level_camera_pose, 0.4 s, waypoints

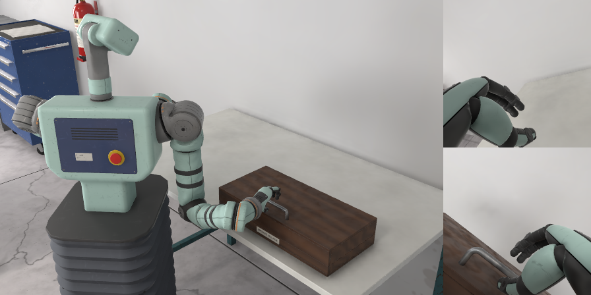R 127 808 1286, 37 72 59, 55 -68 48, 33, tips 13 17 104, 18 63 105, 3 63 105. L -148 750 1829, 41 87 29, -9 36 -93, 28, tips 12 -19 104, 18 -60 105, 3 -60 105. Base. Camera 953, -1 43 90, 100 3 0
R532702571537572559555432548033t500500500i500500500m500500500 L463687707541587529491536407028t500500500i500500500m500500500 B500500500

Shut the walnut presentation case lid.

R532701571537572559555432548034 L463687707540587528491535407028t500499500i500501500m500501500
